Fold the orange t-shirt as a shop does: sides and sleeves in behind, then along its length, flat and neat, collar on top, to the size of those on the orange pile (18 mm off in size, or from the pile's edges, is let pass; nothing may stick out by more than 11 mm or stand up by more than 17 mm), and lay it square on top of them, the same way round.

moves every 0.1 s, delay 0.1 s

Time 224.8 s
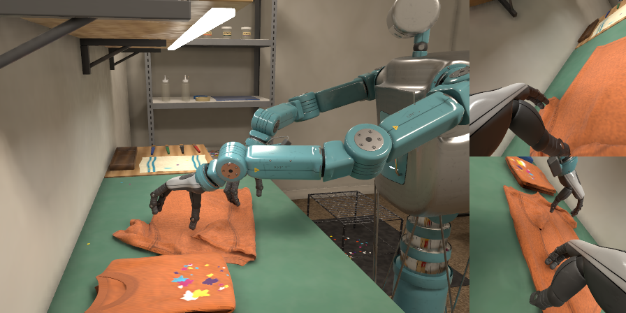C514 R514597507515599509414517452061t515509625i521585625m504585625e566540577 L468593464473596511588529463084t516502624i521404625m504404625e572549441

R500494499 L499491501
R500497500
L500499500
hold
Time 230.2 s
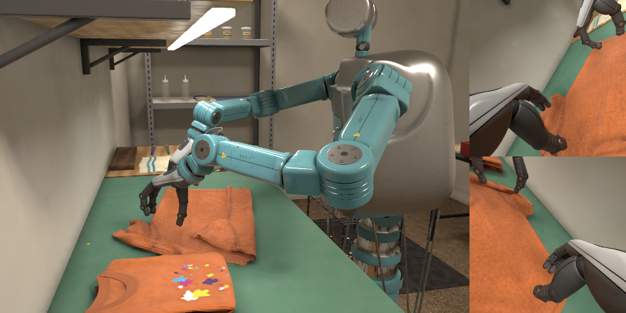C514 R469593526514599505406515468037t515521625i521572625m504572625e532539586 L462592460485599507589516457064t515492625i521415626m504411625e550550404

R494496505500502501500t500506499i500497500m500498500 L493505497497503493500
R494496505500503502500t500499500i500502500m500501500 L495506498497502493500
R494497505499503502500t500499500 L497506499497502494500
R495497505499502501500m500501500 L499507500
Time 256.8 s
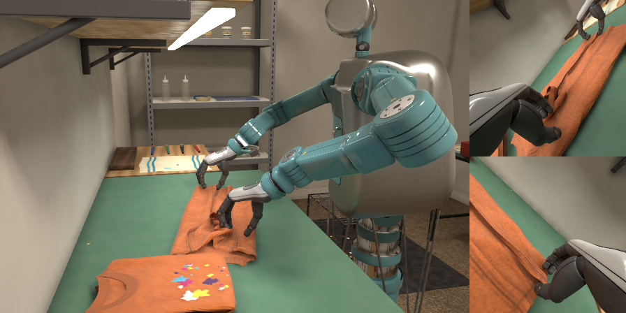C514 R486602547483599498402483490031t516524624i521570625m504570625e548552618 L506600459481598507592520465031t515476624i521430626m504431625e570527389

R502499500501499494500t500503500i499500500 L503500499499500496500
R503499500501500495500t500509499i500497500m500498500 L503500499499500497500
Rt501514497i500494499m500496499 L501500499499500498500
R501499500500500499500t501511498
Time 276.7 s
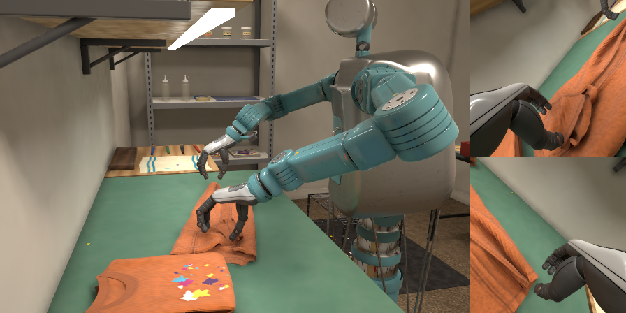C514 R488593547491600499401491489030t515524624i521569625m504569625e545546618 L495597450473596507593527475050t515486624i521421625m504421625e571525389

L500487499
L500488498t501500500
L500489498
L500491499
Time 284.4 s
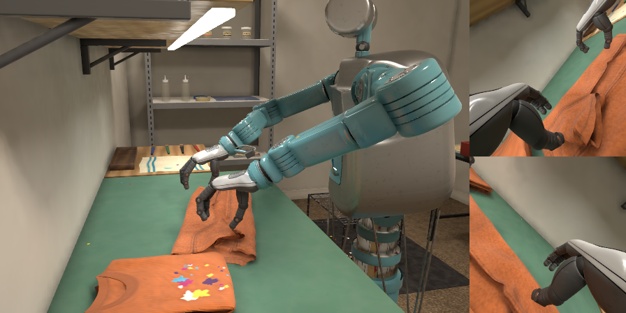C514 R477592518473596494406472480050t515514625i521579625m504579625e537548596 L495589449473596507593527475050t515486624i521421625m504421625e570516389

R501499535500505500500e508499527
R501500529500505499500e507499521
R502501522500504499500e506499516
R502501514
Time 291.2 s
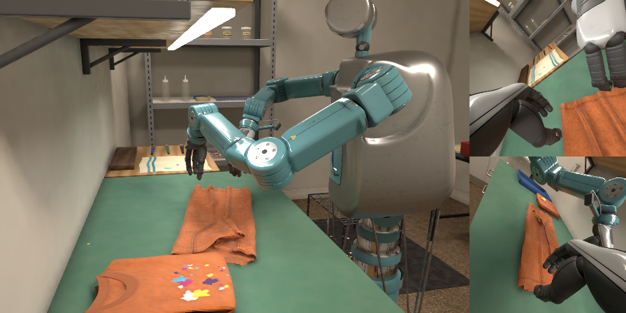C514 R511589544497600496448496415036t515522624i521572625m504572625e551530633 L475587532498600503540503408036t515479624i521427625m504427625e523557450

R502503500501495500500 L501506517500504500500
R502504500500495499500 L501507516500504500500
R501504500500495499500 L502507515500503499500
R501503500501496499500e498496498 L502506514499503499500
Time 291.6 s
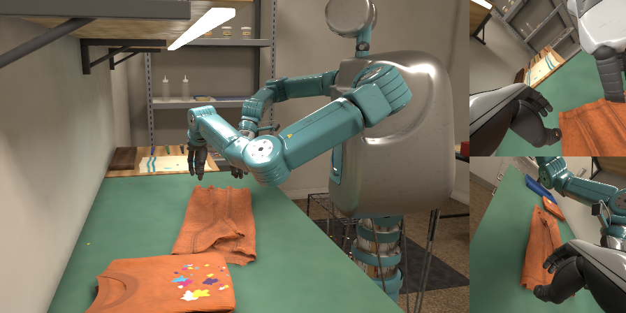C514 R512590545498600497454497411036t515522624i521572625m504572625e551529633 L476589539499600503535503406036t515479624i521427625m504427625e522557456

R501503500501496500500 L502505512499503500500
R500503499500497500500 L502505511500503500500
R500503500500497499500 L501505510500502500500
R500502500
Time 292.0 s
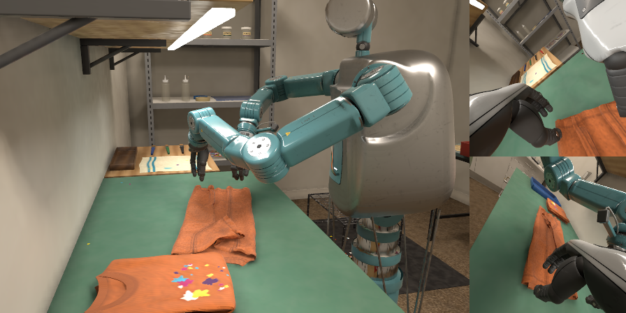C514 R512592544499600498459498409036t515522624i521572625m504572625e550528632 L477592544500600502531502405036t515479624i521427625m504427625e522557462

L500500502
hold
hold
R500502500 L500502500
R500504500 L500504500
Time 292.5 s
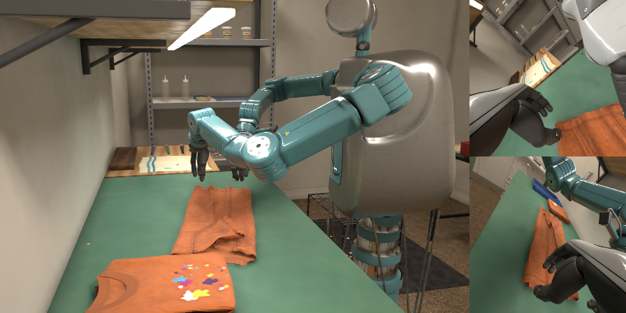C514 R512592544500600498460498408036t515522624i521572625m504572625e550528632 L477592546499600502530502405036t515479624i521427625m504427625e522557463

R500506499500500501500 L500507500
R500507499499500501500 L500507500499501500500
R500508499 L500508500
R500509500 L500508500499500500500
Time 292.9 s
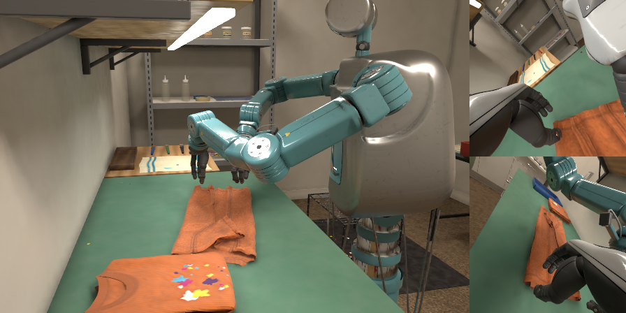C514 R512594544499600497460497408036t515522624i521572625m504572625e550530632 L477594545499600501530501405036t515479624i521427625m504427625e523558463

R501509500499500500500 L500510500
R501509499 L500510500499500499500
R500509499 L500509500
R500509499499500501500 L499508500499500500500
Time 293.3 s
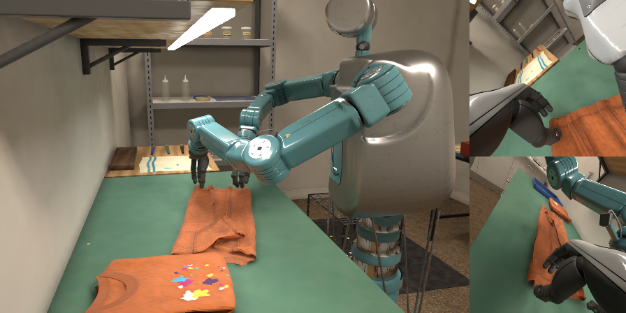C514 R513598544499600496460496408036t515522624i521572625m504572625e550533632 L477598545500600500530500405036t515479624i521427625m504427625e523559464

R500508499 L499508500
R500507500 L500508501499500500500
R500506500 L500506500
R500505499 L500505500
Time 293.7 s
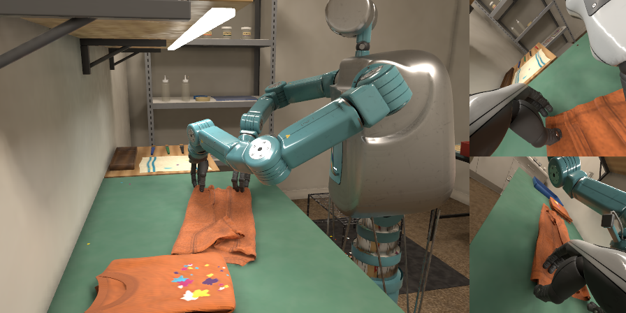C514 R513602543498600495460495409036t515522624i521572625m504572625e551535631 L477602546500600499530499405036t515479624i521427625m504427625e524559465

R500503499 L500503500
hold
Ri500501501
Lt500500501
Rt500502500i500499500m500498500 Lt500498500i500503500m500502500
R500502499t500505500i500495500m500495500 L500502499t500495500i500505500m500505500
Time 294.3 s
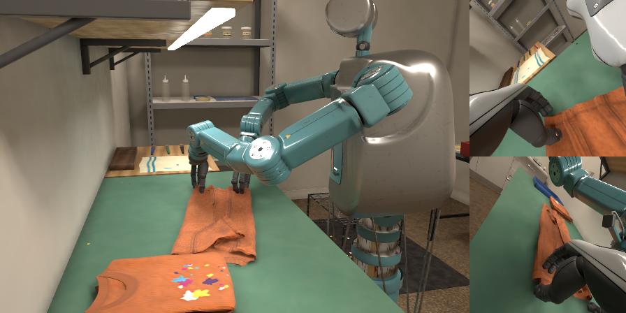C514 R513603543498600495460494409035t515521624i521571625m504572625e551536631 L477603546500600498530498405036t515479624i521427625m504427625e524560466

R499502498500500500500 L501503497
R499502498i500496500m500495500 L501503497i500505500m500505500
R499502498t500503500i500495500m500495500 L501503497t500496500i500505500m500505500
R499502498t500503500i500495500m500495500 L501503497t500496500i500505500
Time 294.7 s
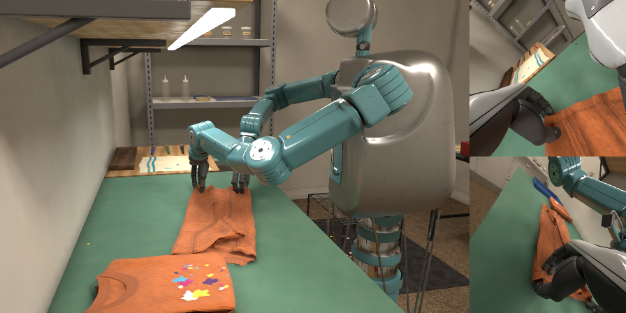C514 R512603542497600495460494409026t515526624i521567625m504567625e550536631 L477603545500600498530498405027t515475624i521433625m504433625e524560465

R499502498t500503500i500495500m500495500 L501503496i500505500m500505500
R499502498t500504500i500495500m500495500 L501503496t500496500i500505500m500505500
R499502498t500504500i500495500m500495500 L501503497t500497500i500505500m500505500
R499503498t500504500i500495500m500495500 L501503497t500497500i500505500m500505500
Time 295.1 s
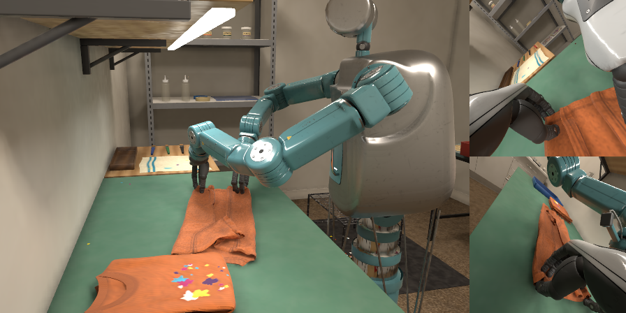C514 R512603541497600494460494409017t515530624i521561625m504562625e550536630 L477603544500600498530498405017t515470624i521439626m504438625e524560464

R499503498t500504500i500494500m500495500 L501503496t501497501i500506500m500505500
R499503498t500504500i500494500m500495500 L501503496t501497501i500506500m500505500
R499503498t500504500i500494500m500495500 L500503496t501497501i500507500m500505500
R499503498t500505500i500494500m500495500 L501503496t500496500i500507499m500506499
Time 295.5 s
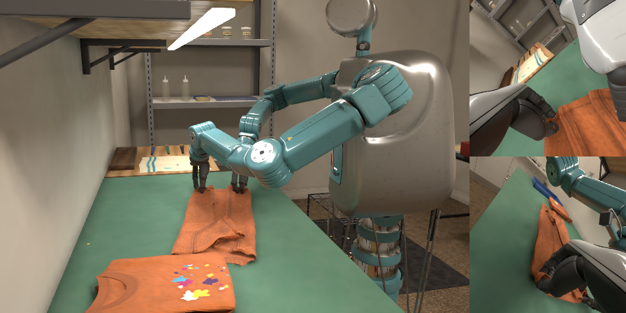C514 R511602540497600494460494409008t515533624i521555626m504556625e549536629 L478603543500600499530499405007t515466624i521445626m504444626e525561462

R499503499t500505500i500493499m500495500 L501503496t500495500i500507498m500506499
R500503499t500506500i500494499m500495500 Lt500495500i500506498m500506499
R500503500t500503499i500495498m500494499 Lt501496500i499502499m500506499
Rm500494500 Lt501493498i499506498m500504498
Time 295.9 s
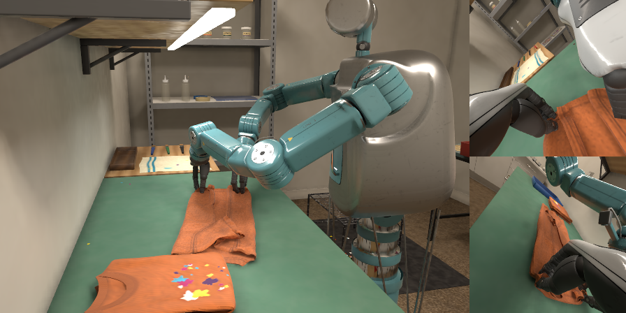C514 R511602539497600495460494409002t515534626i521550626m504552626e548537628 L478602542500600499530499405002t515463625i522448626m504446627e525561461

Rt501516495i499492497m500496498 Lt502481493i498515494m501509495
Rt503527490i498485493m501494495 Lt504471487i497522490m501512493
Rt504535485i497480490m501491494 Lt504468485i496524489m501514493
hold
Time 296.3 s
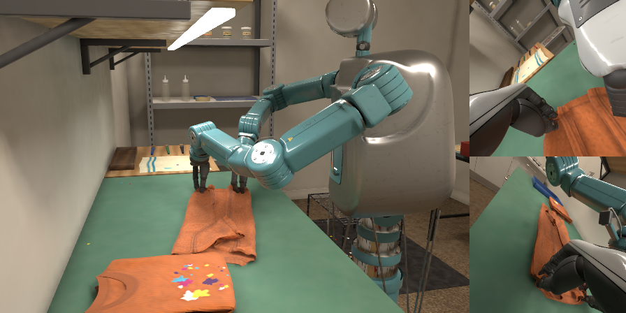C514 R511602539497600495460494409000t514535625i521549625m504550625e548537628 L478602542500600499530499405000t515463625i523449626m504446627e525561461

Ri498479490m501491495
hold
hold
Rt505534485m500490495
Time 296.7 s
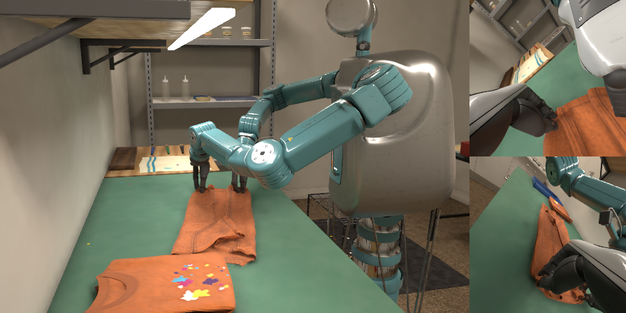C514 R511602539497600495460494409000t514535625i521548625m505550625e548537628 L478602542500600499530499405000t515463625i522449626m505446627e525561461

hold
R500502500 L500503498
R500500500 L500500497
R500497499e497494499 L500497496
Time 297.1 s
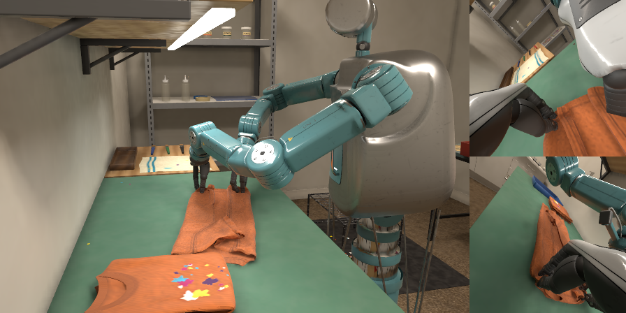C514 R511602539498600495460494409000t514535625i521548625m502548624e548537628 L478602542500600499530499405000t515463625i522449626m505446627e525561461

R500493498e497493499 L499494496
R500490497 L499490497501500500500
R500489497 L500488497
R500488497501500499500 L500488497501500500500
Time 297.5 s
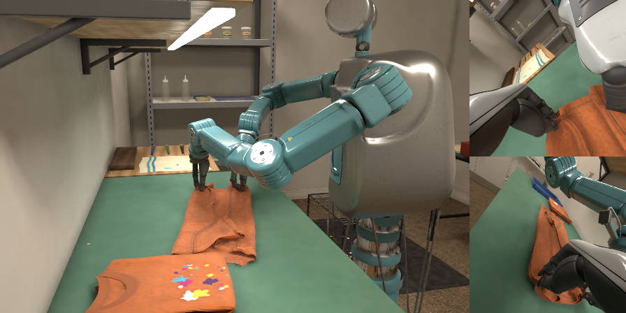C514 R511599538498600495460495409000t514536625i521548625m502547624e547534627 L478599540500600499530499405000t515463625i522449626m505446627e524560460

R500488496 L499489497501500500500
R500489496 L499489497501500500500
R500489497 L500489497
R500490498501500500500 L500490497501500501500
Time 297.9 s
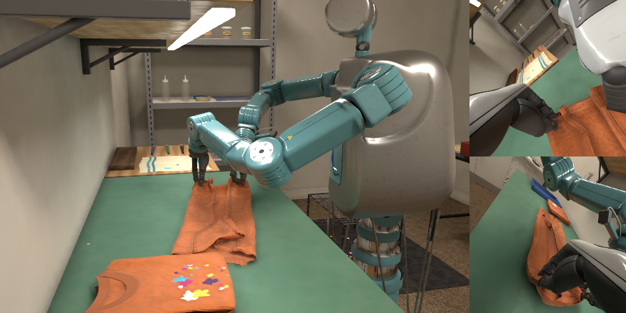C514 R511594537499600496460496408000t514536625i521548625m502547624e546532627 L478594539500600501530501405000t515463625i522449626m505446627e523559458

R500492498 L500492497
R500494498 L500494498
hold
R500499500
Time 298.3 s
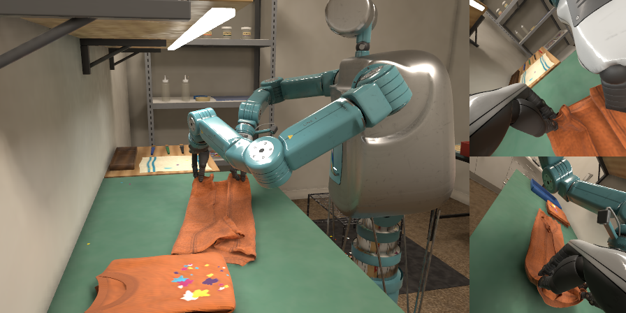C514 R511591536498600497460497408000t514536625i521548625m502547624e545530626 L478591538499600501530502405000t515463625i522449626m505446627e523558457

hold
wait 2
R500497498 L500496498501500500500
R500493496 L500493496
R500491494500501500500 L500491494501500500500
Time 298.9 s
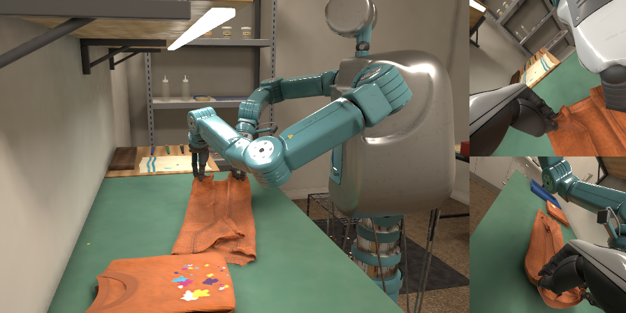C514 R511590536498600497460497408000t514536625i521548625m502547624e545530626 L478590537499600502530502405000t515463625i522449626m505446627e523558456

R500490494501501499500 L500490494
R500489493501501499500i497479489 L500489493501500500500
R500488492 L500488492501501500500
R500487491501501500500 L500487491502501501500
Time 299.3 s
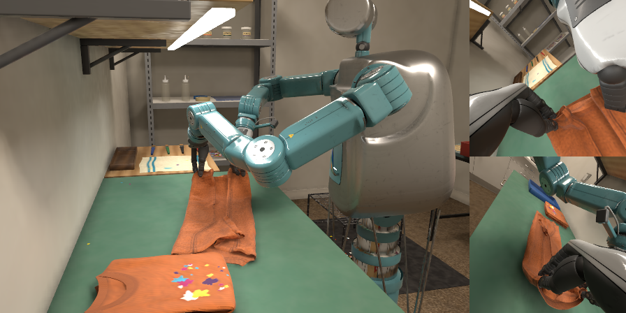C514 R511586533499600498459498409000t514536625i521548625m502547624e543527624 L478586535499600503530503405000t515463625i522449626m505446627e523557454

R500487490 L500487490
R500486489500501500500 L500487489501500500500
R499486489500502500500 L500486489501500500500
R500486488e493488489 L500486488502501500500e499493487
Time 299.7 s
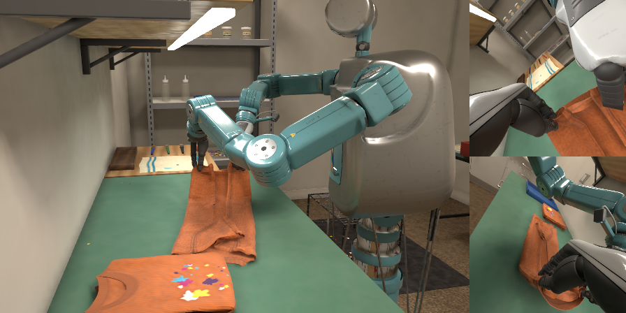C514 R511580528499600498457498410000t514536625i521549625m502547624e541525621 L478580530498600505529506404000t515463625i522449626m505446627e522556450

R500486487501501499500e493487489 L499486487502501500500
R500486486501501499500 L499486486502500501500
R499486486501502500500 L500486485502500501500
R499486485501502500500 L500486484
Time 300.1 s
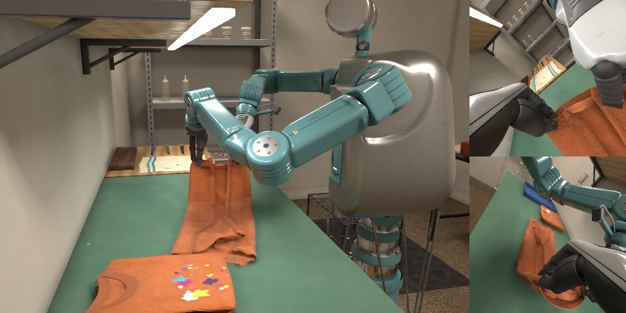C514 R510574523500600500455500411000t514536625i521549625m502547624e538520616 L477574525497600508528509405000t515463625i522449626m505446627e522553444

R500485483501502500500 L500486483502501500500
R500486482501502499500 L500486482
R499486481501502499500 L500487481502501500500
R499486481501502500500 L499487481
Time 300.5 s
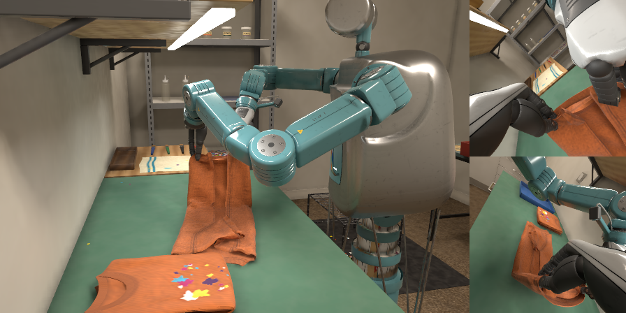C514 R510568516501600501453502412000t514536625i521549625m502547624e535516609 L477568517497599511527511404000t515463625i522449626m505446627e523551438

R499487480501502500500 L499488481502500501500
R500489480500502500500 L499488481502500501500
R500491480500502500500 L500491481502501500500
R500493481501502499500 L500492481
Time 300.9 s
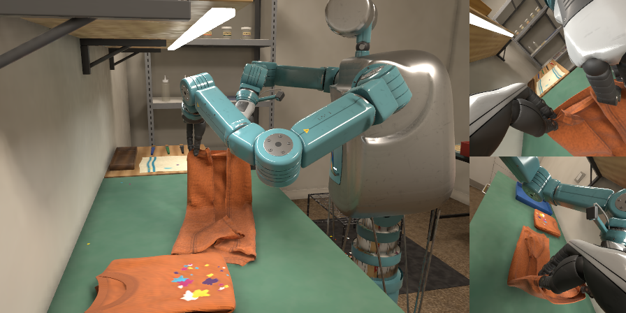C514 R510562507501600502450503413000t514536625i521549625m502547624e532513600 L477562509496599514527515405000t515463625i522449626m505446627e525550432

R500494482501502499500 L500494481501501500500
R500494482 L500495482502501501500
R499495482500501500500e498494480 L500496482
R499496483501501500500e499493481 L500496483501501500500
